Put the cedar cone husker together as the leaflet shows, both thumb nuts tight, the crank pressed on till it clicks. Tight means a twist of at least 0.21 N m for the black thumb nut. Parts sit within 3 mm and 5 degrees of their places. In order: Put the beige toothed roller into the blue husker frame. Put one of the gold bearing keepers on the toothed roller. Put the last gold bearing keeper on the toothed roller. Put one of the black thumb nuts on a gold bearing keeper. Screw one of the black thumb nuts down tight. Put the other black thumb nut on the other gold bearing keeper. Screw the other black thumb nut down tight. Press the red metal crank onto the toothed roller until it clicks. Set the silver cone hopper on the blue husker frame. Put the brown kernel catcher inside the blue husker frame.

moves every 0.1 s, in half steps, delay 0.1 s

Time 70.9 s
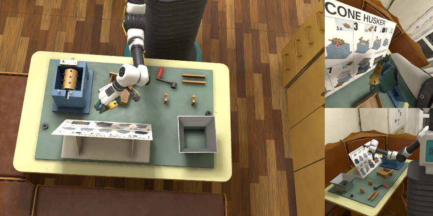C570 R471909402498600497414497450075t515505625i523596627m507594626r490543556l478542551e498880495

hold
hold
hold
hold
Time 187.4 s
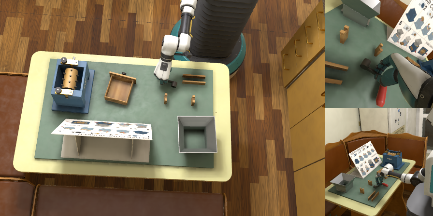C570 R538945452506600502470504405001t515538624i524554625m506554626r490542556l478541551e567889550

hold
hold
hold
R479476504499500507500
R458456504497498513500
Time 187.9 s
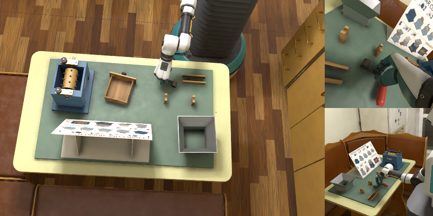C570 R538945452506600502470503405001t515538624i524554625m506554626r490543556l478542551e567889551

R438436506496498517500
R434432508498498519500
R427424510496500520500
R427422510495500522500
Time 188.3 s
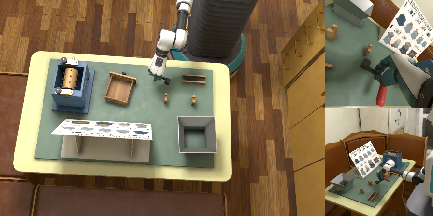C570 R527935453495600500471498404001t515538624i524554625m506554626r490543556l478542551e561888552

R426420515497500523500
R426416515497498523500
R426416515497498523500
R425414516495498525500
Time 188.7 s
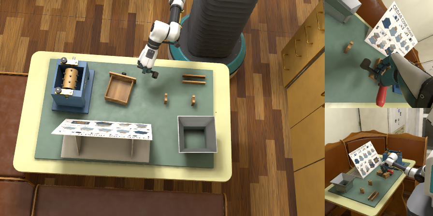C570 R511920455480598497472491404001t515538624i524555625m506554626r490543556l478542551e553886555

R426412518495500525500
R430412520494500523500
R430412520494500523500
R431414521497500523500
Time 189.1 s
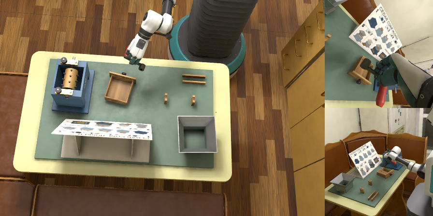C570 R495903458464593493475483405001t515538624i524555625m506554626r490543556l478542551e543882557

R432412520497500523500
R434412521497500523500
R438416522497500523500
R441418522497500523500
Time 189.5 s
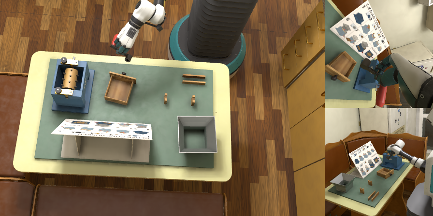C570 R480886462450586491478477405001t516538624i524555625m506554626r490543556l478542551e533877560

R447424521496500520500
R456434519497500516500
R474458513498500512500
R492480507
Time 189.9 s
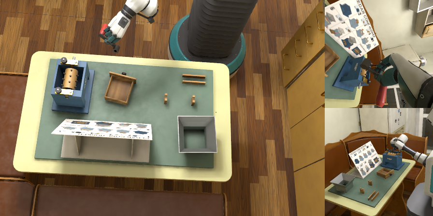C570 R468872465439578489482472406001t516538624i524555625m506554626r490543556l478542551e526871563

hold
hold
hold
Rt506545470i494475486
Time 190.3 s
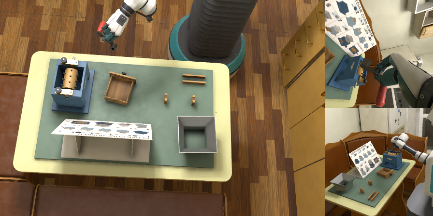C570 R467870466437577488482471406001t515538624i524555625m506554626r490543556l478542551e525870563

hold
R503496503
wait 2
R503498503
R503506503e496508502
R503518503e495520503
R503530503e493534502
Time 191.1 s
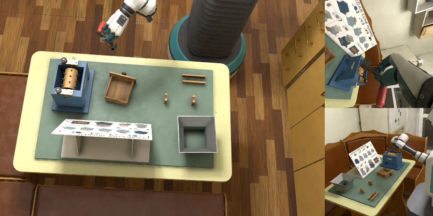C570 R467871466437577488482471406001t515538624i523555625m506554626r490543556l478542551e525871564

R503538503e493542502
R503548503e495546503
R502546501e495544503
R502540501500500500500e493540502
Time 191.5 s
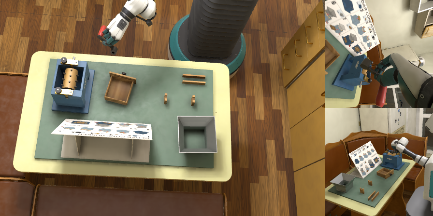C570 R467880466437577489482471406001t515538624i523555625m506554626r490543556l478542551e524879564

R503536503e492540501
R503538503e490542502
R503540503e490542502
R503542503e490542502
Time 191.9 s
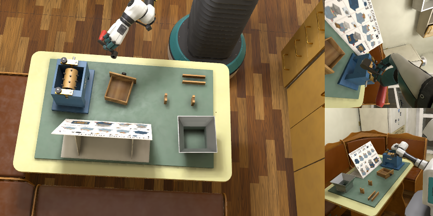C570 R467891466437577489482471406001t515538624i523555625m506554626r490543556l478542551e523890565

R503538503e490540502
R503538503e490540502
R503536503e487538503
R503538503e487540503
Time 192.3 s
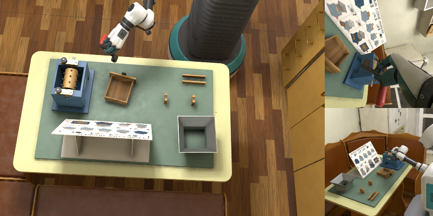C570 R467899466437577489482471406001t515538624i523555625m506554626r490543556l478542551e522897566

R502542501502500501500e487540503
R502542501e486540504
R503538503e485536506
R503536503e484534507
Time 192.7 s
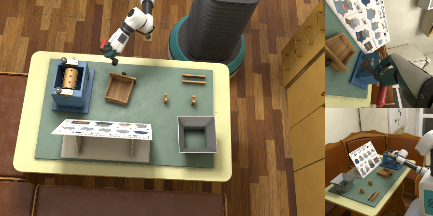C570 R467908466437577489482472406001t515538624i523555625m506554626r490543556l478542551e519905566

R503538503e484534507
R503536503e482532509
R503532503500500500500e480528509
R503520503e475520508
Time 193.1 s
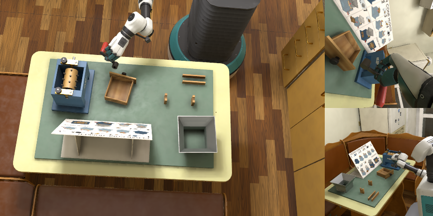C570 R467917466437577489482472406001t515538624i523555625m506554626r490543556l478542551e516912568

R502508501
R502494501t505545471i494474485m497476485
R502488504497500500500
hold
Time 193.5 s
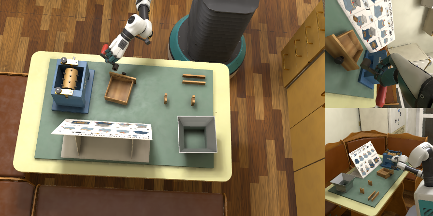C570 R467920466437577489482472406001t515538624i523554625m507554626r490543556l478542551e513915569

R503500503500500500500
hold
R502498501
R481494510505500507500
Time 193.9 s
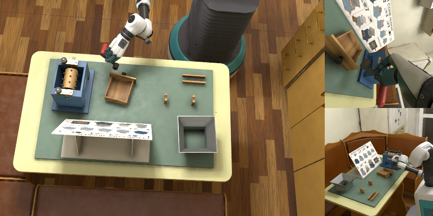C570 R467920466437577488482471406001t515538624i524554625m507554626r490543556l478542551e513915569

R458488520510500516500
R435484530515498523500
R424480534518498525500
R416478537520498526500
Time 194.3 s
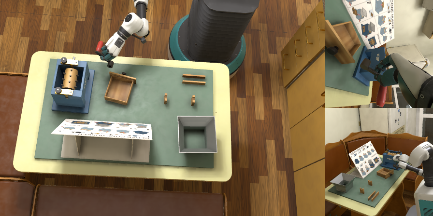C570 R459918469431572492485475404001t515538624i524554625m507554626r490543556l478542551e510911572

R412476539520498529500
R412476542522498530500
R412474542522498530500
R417476538520496532500
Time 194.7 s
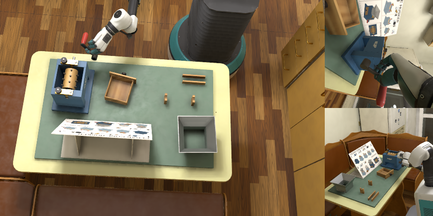C570 R440914476418558500490487401001t515538624i524554625m507554626r490543556l478542551e506903575

R428478532519494531500
R448484517515494525500
R470486499511494522500
R488494483
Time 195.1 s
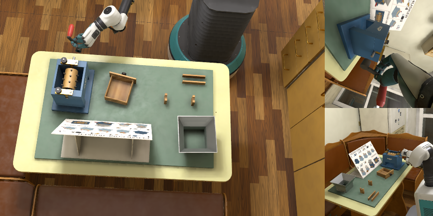C570 R424909482408540504495498400001t515538624i524554625m507554626r490543556l478542551e505901575

R499496473
R502496478
R505496491
R503494503502500501500
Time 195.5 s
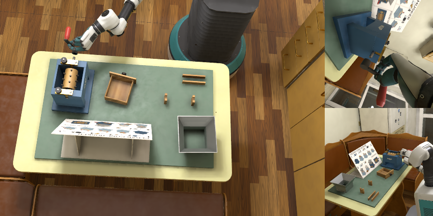C570 R422909477406535503497500400001t515538624i524554625m507554626r490543556l478542551e510908566

hold
hold
hold
hold
hold
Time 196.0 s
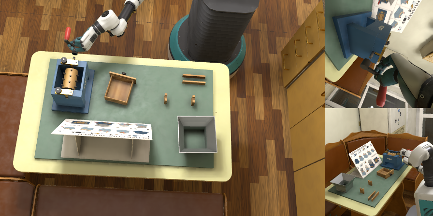C570 R422909477406535503497501400001t515538624i524554625m507554626r490543556l478542551e510908565

hold
hold
hold
R505494504
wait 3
R503494503
R504492498
R502492494497500500500
